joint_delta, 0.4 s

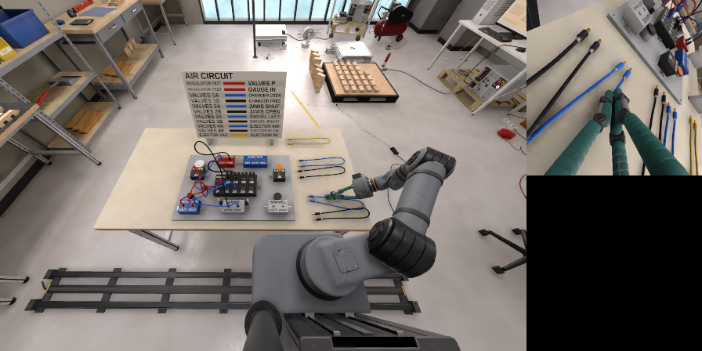R joints 77 -39 80 82 26 71 -94, 416 -171 8, 5 76 -65, 4 65 76, 5. Torso joints 852. Base. Head 0 57. Camera 10 169 841, 54 0 -84, 0 -100 0

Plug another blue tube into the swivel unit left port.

R503496482515499502502495 B500500500
